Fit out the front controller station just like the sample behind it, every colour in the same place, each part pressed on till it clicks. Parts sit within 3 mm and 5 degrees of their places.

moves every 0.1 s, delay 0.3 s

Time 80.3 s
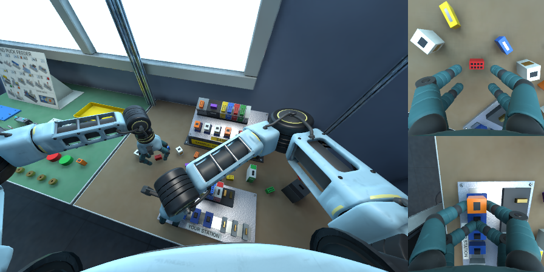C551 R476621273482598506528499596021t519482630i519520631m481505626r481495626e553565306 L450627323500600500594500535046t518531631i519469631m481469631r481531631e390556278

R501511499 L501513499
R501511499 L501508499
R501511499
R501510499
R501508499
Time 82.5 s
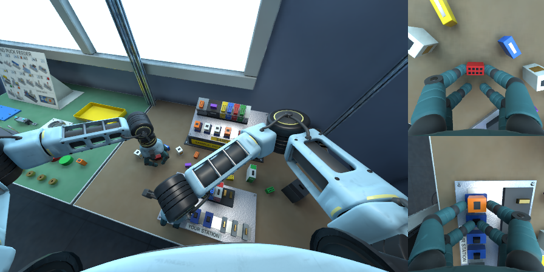C551 R477622273483598509528496596037t518474631i519527631m481514628r481485628e553564306 L450633323500600500593500536023t518519632i519480632m481489629r481511629e391559279

R567444534500522499500 L508474495500498500500
R573456537499524498500 L514468491500495500500
R575474538499525497500 L523463485500491500500e504485506
R575487538498526497500m500501500 L531460481500488500500
R575496538498526497500 L537459477500485500500
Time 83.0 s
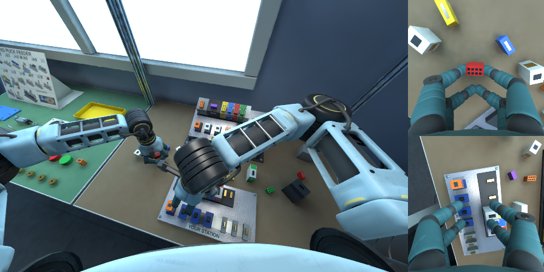C551 R495598283484598512548497587042t518471631i519530631m481528631r481472631e578554305 L451627322500600500593500537021t519517630i519480631m481494626r481505626e390556279

R575499539497526497500 L541460475499484500500
R575500539497526496500 L543464474499483500500
R575500539496526496500 L543469473499483500500
R575500539496526497500 L542478473499483500500
R575499539497526498500 L542485473499483500500
